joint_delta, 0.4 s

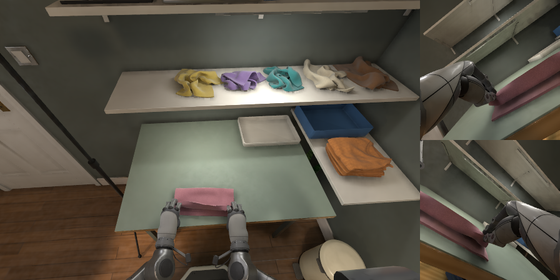R joints -9 23 -59 82 -99 -62 125, 400 -109 851, 75 -5 -66, 66 -4 75, 0, tips 17 41 135, 25 53 135, 7 57 137, -11 52 132. L joints -10 26 -51 83 -108 -48 132, 422 115 851, 75 -7 -66, -66 6 -75, 0, tips 18 -45 134, 24 -54 134, 7 -60 136, -12 -51 131. Torso joints 928. Base. Camera 129 -4 1623, 65 -4 -76, -6 -100 0

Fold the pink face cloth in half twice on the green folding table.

R500495491470479481530500t502516495i498491497m499494497r500500500 L505498485466471467539500t501490497i499503498m500507497r500500500 B500500500
